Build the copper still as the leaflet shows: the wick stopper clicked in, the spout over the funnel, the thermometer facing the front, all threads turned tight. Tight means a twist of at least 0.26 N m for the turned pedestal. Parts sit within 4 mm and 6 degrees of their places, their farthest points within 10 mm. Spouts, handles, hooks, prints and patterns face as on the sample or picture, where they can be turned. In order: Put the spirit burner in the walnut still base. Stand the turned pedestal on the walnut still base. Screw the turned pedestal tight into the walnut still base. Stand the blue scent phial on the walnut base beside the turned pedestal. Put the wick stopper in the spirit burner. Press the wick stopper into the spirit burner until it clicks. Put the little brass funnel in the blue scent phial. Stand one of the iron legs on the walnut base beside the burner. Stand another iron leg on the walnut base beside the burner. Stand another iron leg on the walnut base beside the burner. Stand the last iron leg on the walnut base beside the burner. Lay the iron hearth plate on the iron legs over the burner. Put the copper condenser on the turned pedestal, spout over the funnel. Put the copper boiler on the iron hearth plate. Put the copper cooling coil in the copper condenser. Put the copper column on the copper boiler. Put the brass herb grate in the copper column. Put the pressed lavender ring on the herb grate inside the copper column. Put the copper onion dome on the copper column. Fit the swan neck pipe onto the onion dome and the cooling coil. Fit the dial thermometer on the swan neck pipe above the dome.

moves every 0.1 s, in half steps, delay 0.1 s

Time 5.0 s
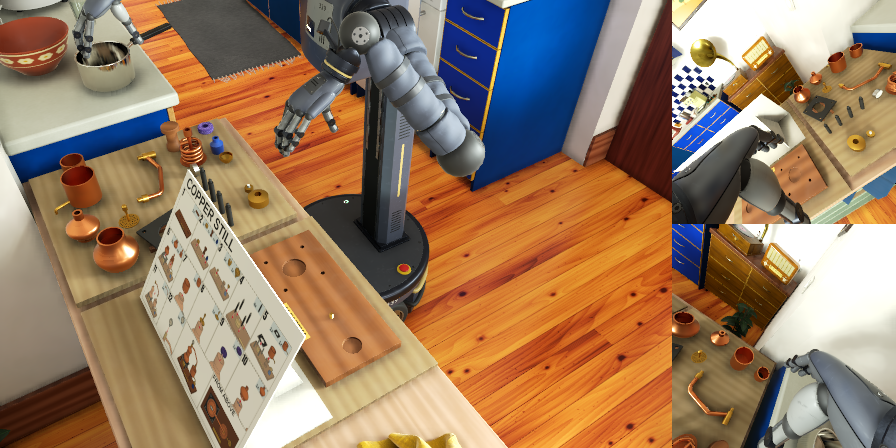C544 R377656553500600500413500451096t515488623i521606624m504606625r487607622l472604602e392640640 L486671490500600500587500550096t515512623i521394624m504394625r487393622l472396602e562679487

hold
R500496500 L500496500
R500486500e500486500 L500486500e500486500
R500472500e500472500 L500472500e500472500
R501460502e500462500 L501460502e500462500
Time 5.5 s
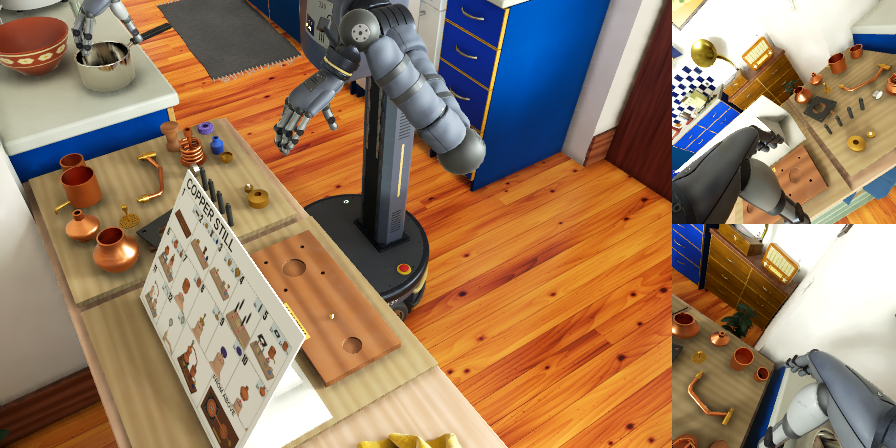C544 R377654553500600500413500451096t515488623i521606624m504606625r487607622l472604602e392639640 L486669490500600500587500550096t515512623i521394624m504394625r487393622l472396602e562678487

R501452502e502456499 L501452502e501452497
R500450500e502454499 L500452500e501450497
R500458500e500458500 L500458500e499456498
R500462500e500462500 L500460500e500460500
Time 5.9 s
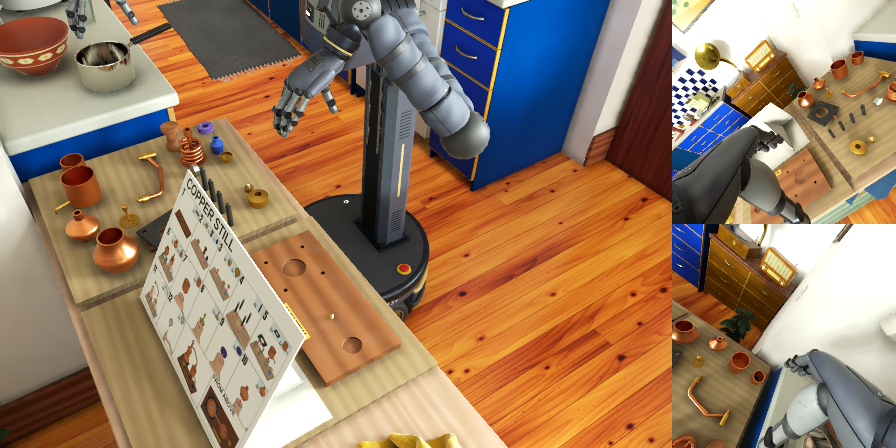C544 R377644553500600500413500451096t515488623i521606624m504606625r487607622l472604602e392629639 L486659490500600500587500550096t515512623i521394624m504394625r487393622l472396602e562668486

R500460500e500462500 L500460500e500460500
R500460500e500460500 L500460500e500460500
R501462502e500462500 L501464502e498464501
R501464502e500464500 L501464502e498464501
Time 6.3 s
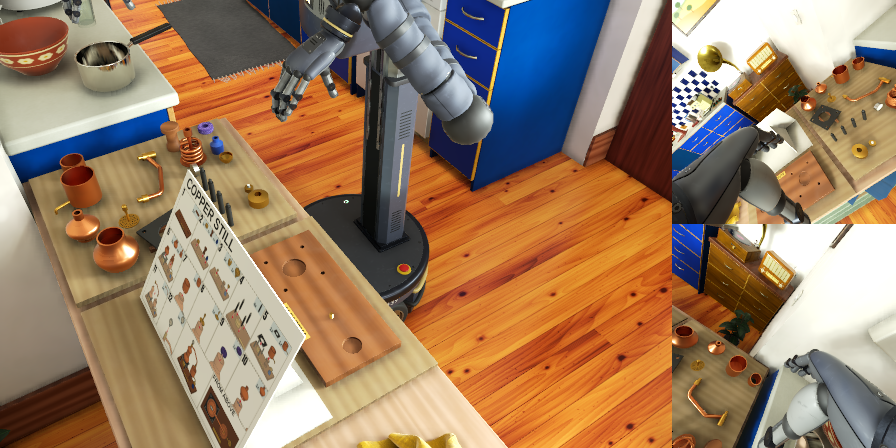C544 R377635553500600500413500451096t515488623i521606624m504606625r487607622l472604602e392621639 L486650490500600500587500550096t515512623i521394624m504394625r487393622l472396602e562659486

R500464500e500464500 L500464500e500464500
R498464501e500464500 L500464500e500464500
R500466500e500464500 L500464500e500466500
R500464500e500464500 L500464500e500464500
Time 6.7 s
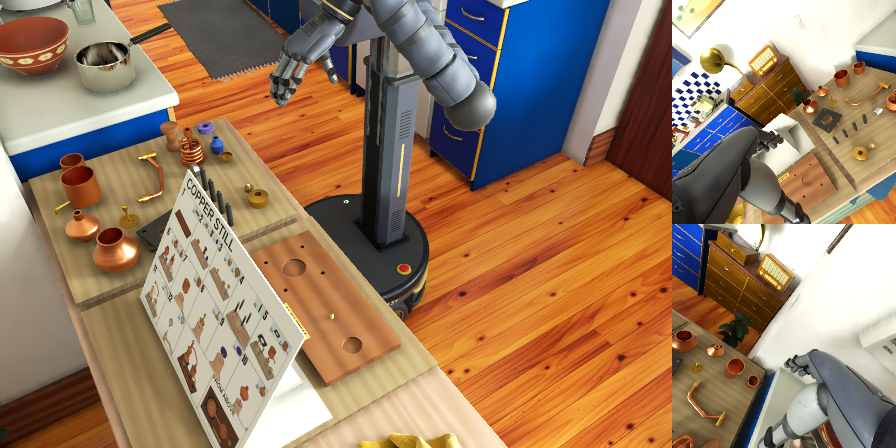C544 R377627553500600500413500451096t515488623i521606624m504606625r487607622l472604602e392613639 L486642490500600500587500550096t515512623i521394624m504394625r487393622l472396602e562651486

R500466500e500466500 L500466500e501466502
R500474500e499470503 L500474500e499476505
R501488502e498482504 Le499490505
hold
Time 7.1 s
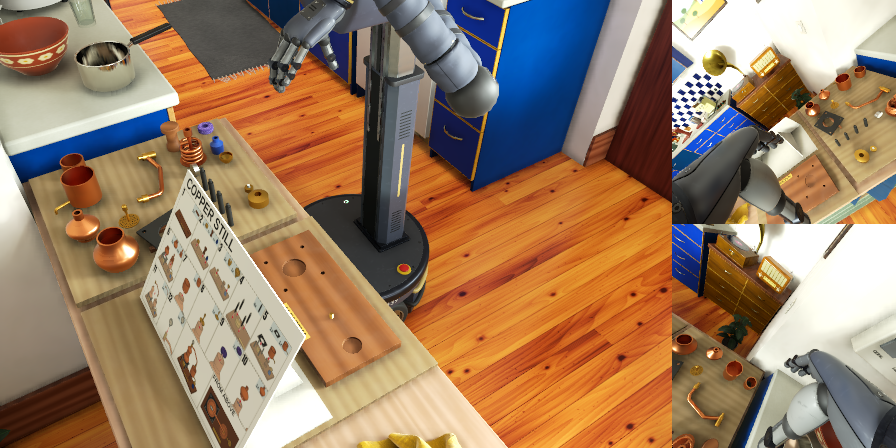C544 R377621553500600500413500451096t515488623i521606624m504606625r487607622l472604602e392605639 L486636490500600500587500550096t515512623i521394624m504394625r487393622l472396602e562644487

hold
hold
hold
R500498500 L501498502
B500500503
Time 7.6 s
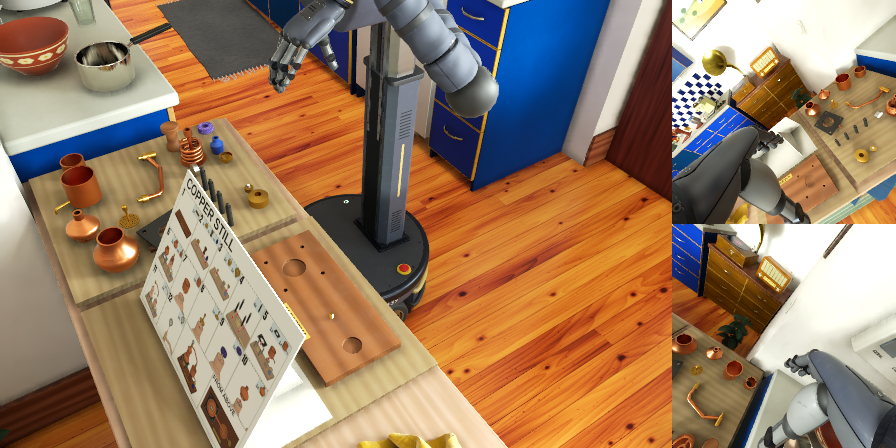C544 R377621553500600500413500451096t515488623i521606624m504606625r487607622l472604602e392605640 L486636490500600500587500550096t515512623i521394624m504394625r487393622l472396602e562644487

B500500508
B500500515
B500500523
B500500530
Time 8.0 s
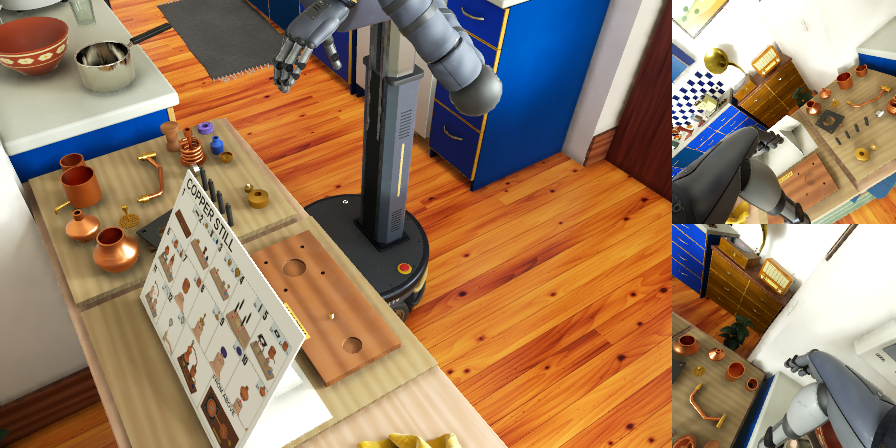C544 R378621550500600500414500449096t515488623i521606624m504606625r487607622l472604602e391605637 L489636490500600500586500551096t515512623i521394624m504394625r487393622l472396602e565644488

R503498498 B500500536
L502498499 B500500541
R502500499 B500500547
L503500501 B500500553
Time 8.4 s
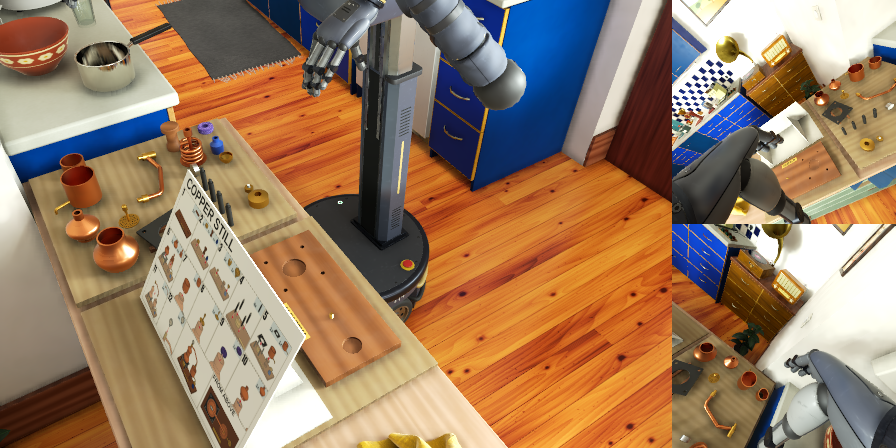C544 R386621536500600500420500440096t515488623i521606624m504606625r487607622l472604602e389604624 L502636488500600500580500560096t515512623i521394624m504394625r487393622l472396602e578644494

R502500499 L503500501 B500500558
B500500563
B500500568
B500500572
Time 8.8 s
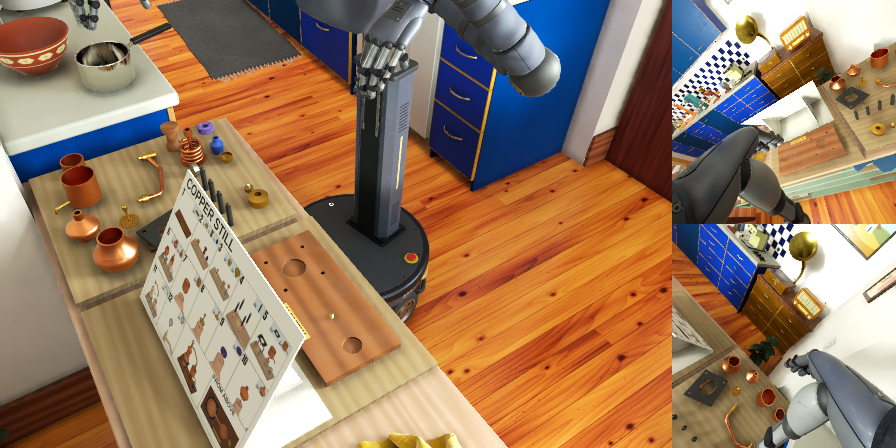C544 R401621515500600500432500427096t515488623i521606624m504606625r487607622l472604602e390605602 L525636487500600500568500573096t515512623i521394624m504394625r487393622l472396602e598644507

B500500575
B500500577
B500500580
L501500502 B500500582
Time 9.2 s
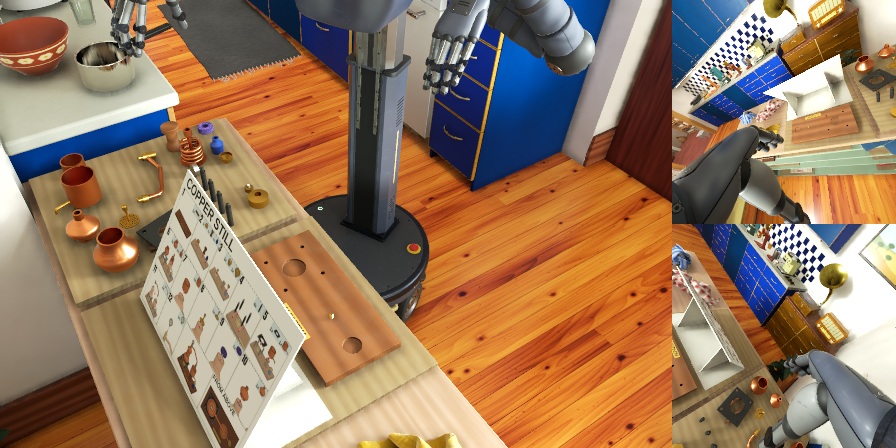C544 R427621491500600500450500414096t515488623i521606624m504606625r487607622l472604602e396605574 L553636493500600500550500587096t515512623i521394624m504394625r487393622l472396602e620644528

R502498499 B500500584
B500500584
R501500502 B500500585
B500500584
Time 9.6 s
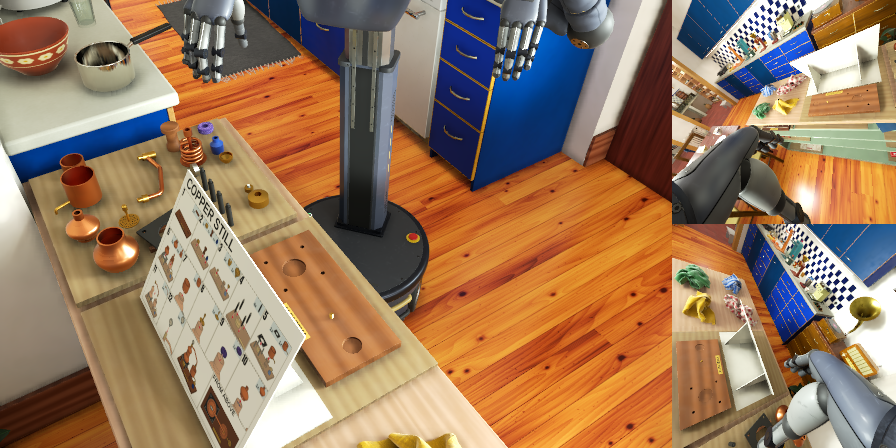C544 R461621473500600500473500404096t515488623i521606624m504606625r487607622l472604602e410604545 L582636506500600500527500596096t515512623i521394624m504394625r487393622l472396602e638645557

B500500583
B500500581
B500500580
B500500577
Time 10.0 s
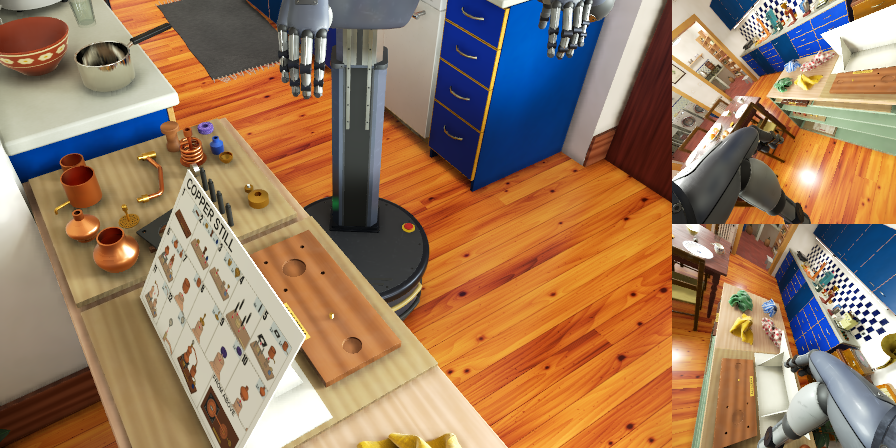C544 R498621464500600500498500400096t515488623i521606624m504606625r487607622l472604602e431605521 L607636526500600500502500600096t515512623i521394624m504394625r487393622l472396602e648645590

B500500574
B500500570
B500500566
B500500561
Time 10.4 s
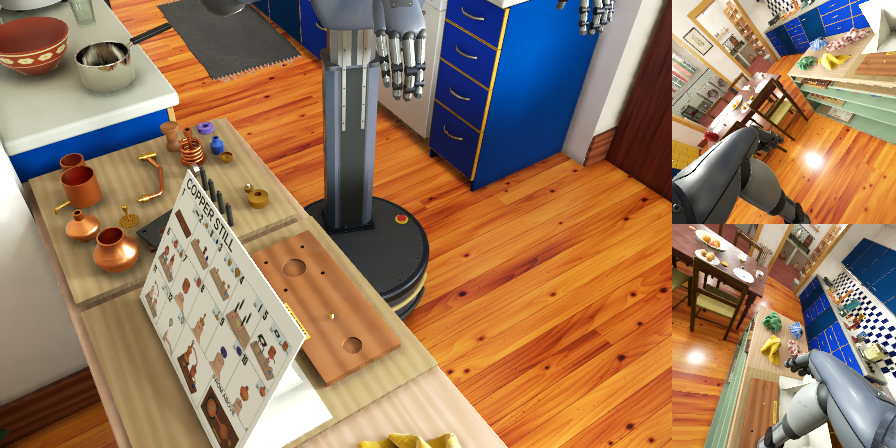C544 R532621464500600500521500402096t515488623i521606624m504606625r487607622l472604602e454605504 L625636549500600500479500598096t515512623i521394624m504394625r487393622l472396602e650645621

B500500556
R497498499 B500500550
L499498498 B500500544
R497500499 B500500539
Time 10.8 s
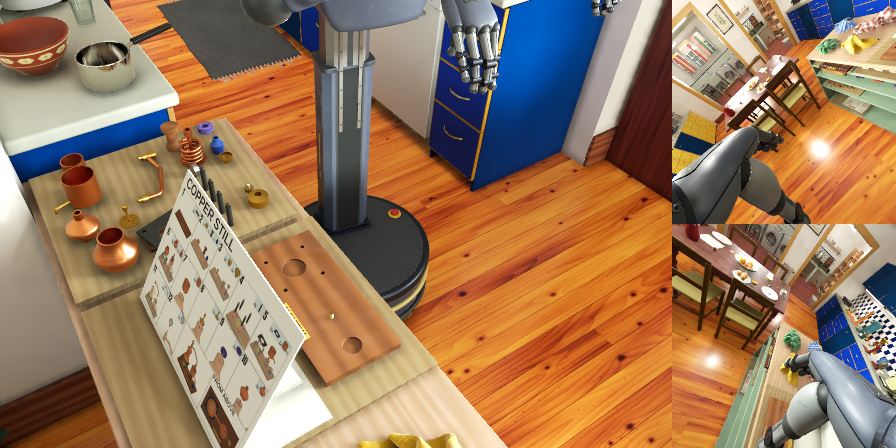C544 R558621469500600500537500407096t515488623i521606624m504606625r487607622l472604602e474604495 L634636569500600500463500593096t515512623i521394624m504394625r487393622l472396602e647645644

B500500533
R497500499 B500500526
L499500498 B500500519
B500500512
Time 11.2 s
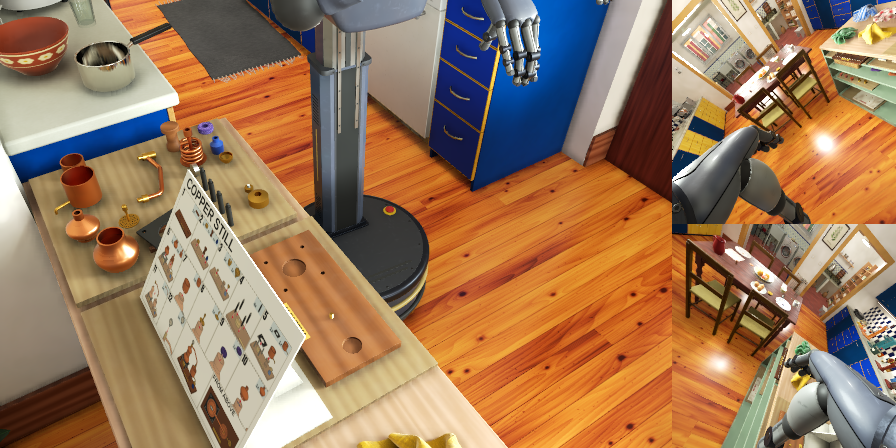C544 R572621474500600500547500411096t515488623i521606624m504606625r487607622l472604602e486605492 L638636582500600500453500588096t515512623i521394624m504394625r487393622l472396602e644644657

R496500498 B500500506
B505500501
B514500499
B526500499
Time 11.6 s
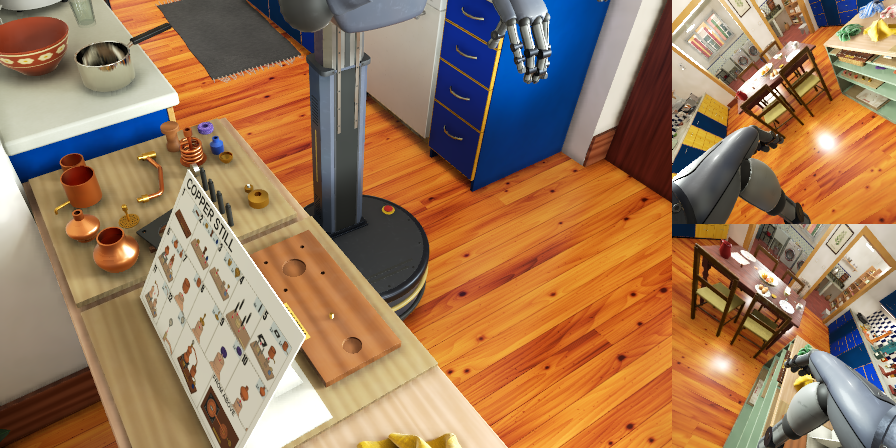C544 R575621475500600500549500413096t515488623i521606624m504606625r487607622l472604602e489605490 L639636584500600500451500587096t515512623i521394624m504394625r487393622l472396602e643644660

B537500500
L505504490 B547500500
B554500499
B560500499
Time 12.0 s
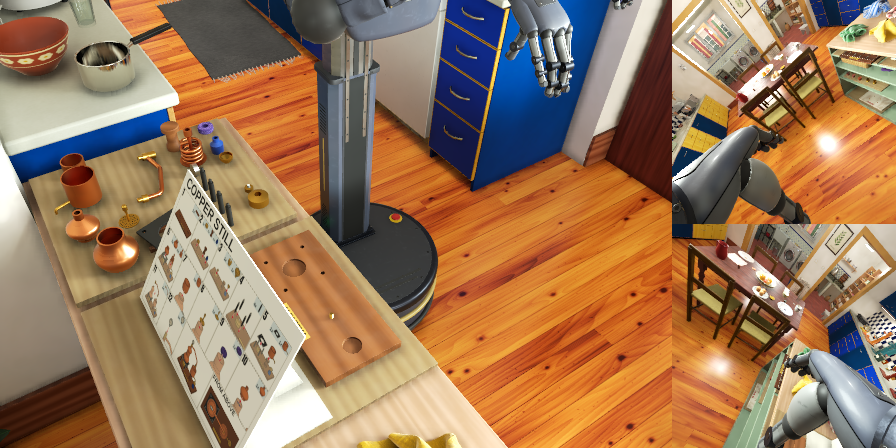C544 R582621462500600500549500413096t515488623i521606624m504606625r487607622l472604602e496605477 L646636571500600500451500587096t515512623i521394624m504394625r487393622l472396602e650644646

B564500500
B566500500
B565500500
B561500499
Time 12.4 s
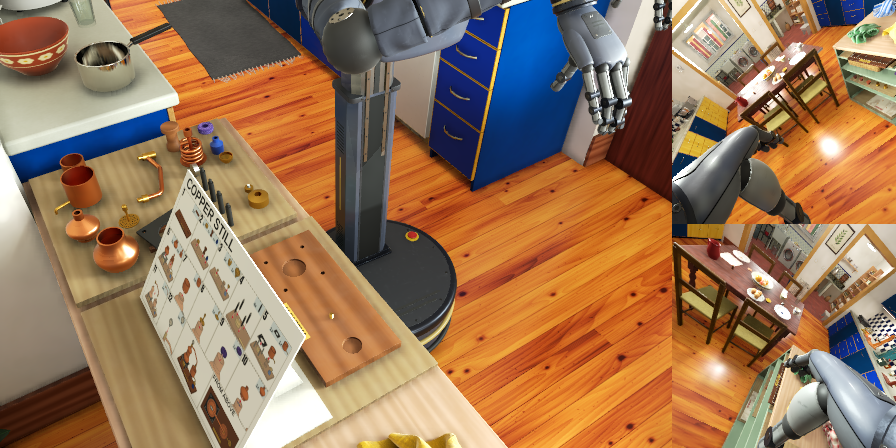C544 R594621441500600500548500413096t515488623i521606624m504606625r487607622l472604602e509605453 L658636550500600500451500587096t515512623i521394624m504394625r487393622l472396602e664644622

B556500499
B549500500
B540500500
B529500500
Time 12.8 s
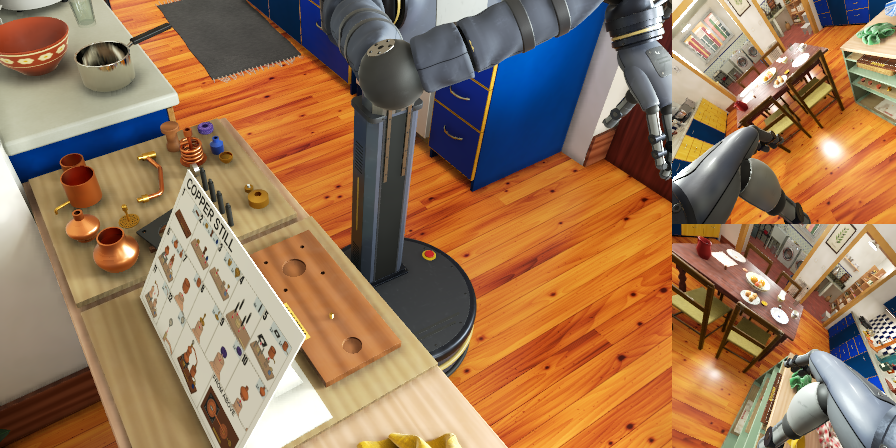C544 R608621415500600500548500412096t515488623i521606624m504606625r487607622l472604602e521605432 L672636524500600500452500587096t515512623i521394624m504394625r487393622l472396602e676644601

B518500500
B507500499
B501500495
B499500488
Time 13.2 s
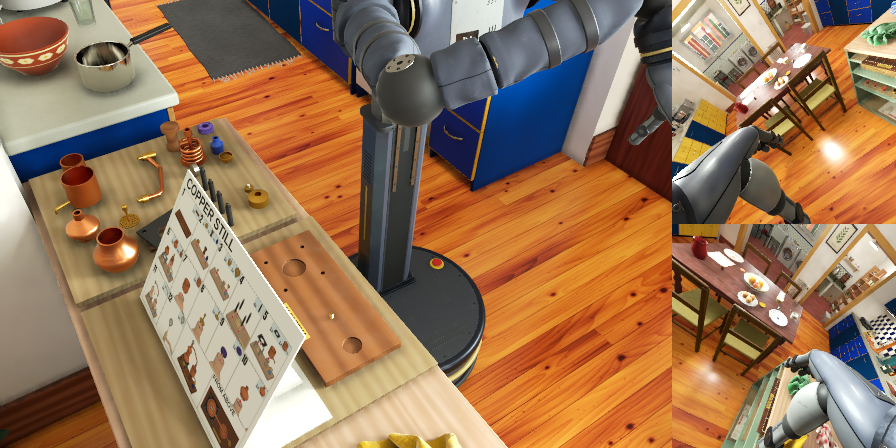C544 R612622407500600500548501412096t515488623i521606624m504606625r487607622l472604602e525605424 L677636516500600500452500588096t515512623i521394624m504394625r487393622l472396602e680644593

B499500479
L499500494 B500500470
R499502494 B500500463
B500500456
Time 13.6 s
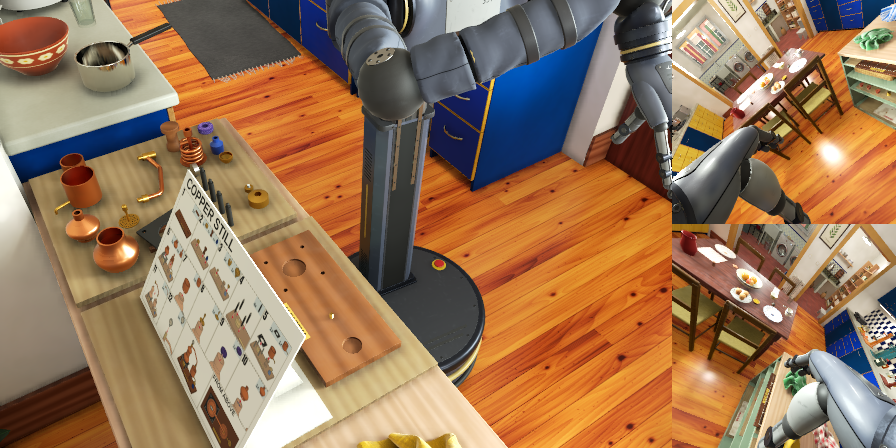C544 R604621405500600500543500410096t515488623i521606624m504606625r487607622l472604602e518605426 L674636510500600500457500590096t515512623i521394624m504394625r487393622l472396602e682644586

R496500500 B500500449
R495498503 L498498501 B500500442
B500500437
B500500432
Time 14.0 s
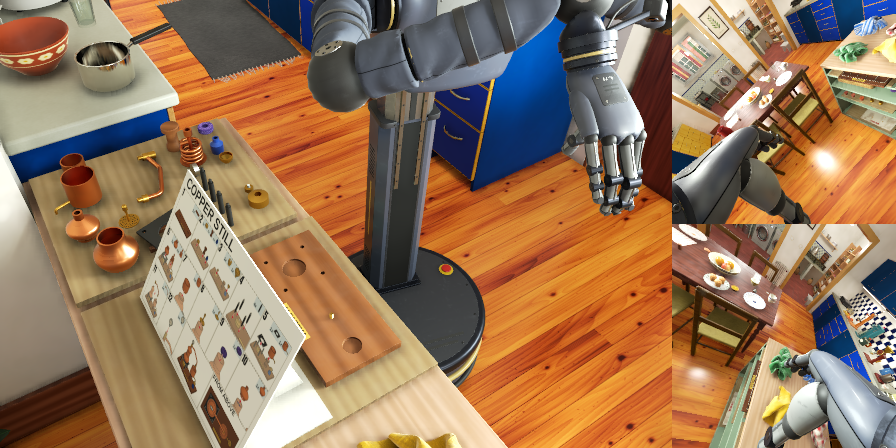C544 R581621399500600500529500404096t515488623i521606624m504606625r487607622l472604602e500605432 L667636492500600500471500596096t515512623i521394624m504394625r487393622l472396602e687644565

B500500428
B500500424
B500500421
R497500502 L497500502 B500500419
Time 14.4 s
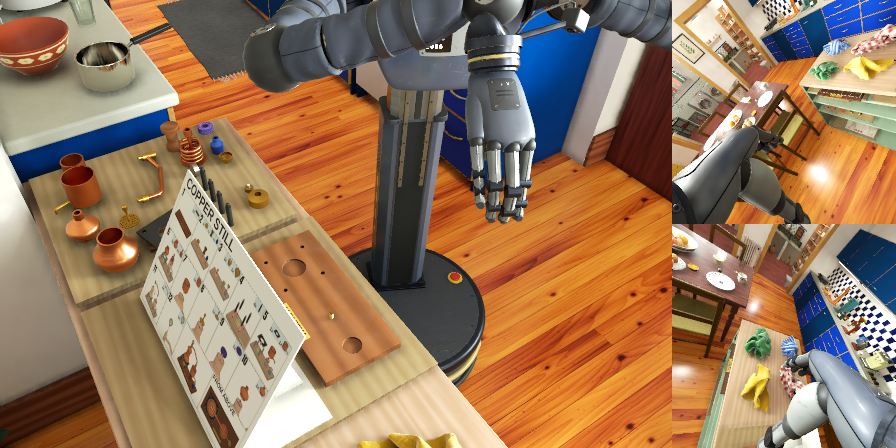C544 R548621396500600500508500400096t515488623i521606624m504606625r487607622l472604602e476605446 L652636468500600500492500600096t515512623i521394624m504394625r487393622l472396602e688644536

B500500418
B500500417
B500500417
B500500419
